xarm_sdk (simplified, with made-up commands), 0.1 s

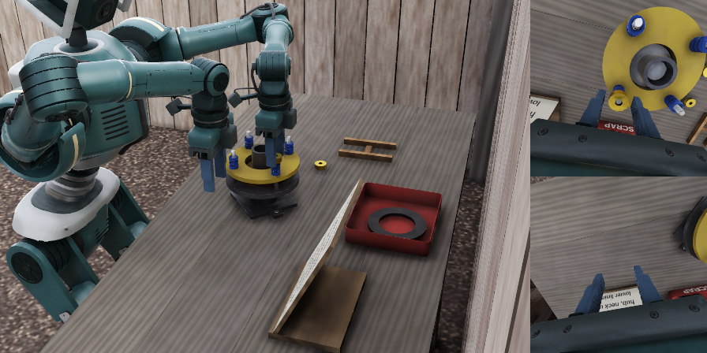R 370 -118 212, 0 0 -100, 0 100 0, 46. L 420 94 157, 0 0 -100, 1 100 0, 41. Base. Camera 861 -1167 898, -30 81 -51, 94 33 -3
right.set_servo_cartesian([370.3, -117.5, 212.3, -179.8, 0.0, -179.8])
right.set_gripper_position(357)
left.set_servo_cartesian([420.1, 93.5, 157.4, 179.9, 0.0, 179.4])
left.set_gripper_position(318)
base.move(0.0, 0.0, 0.0)

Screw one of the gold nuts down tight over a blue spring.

right.set_servo_cartesian([370.0, -117.6, 212.5, -179.8, 0.0, -179.8])
left.set_servo_cartesian([420.2, 93.5, 156.9, 179.9, 0.0, 207.8])
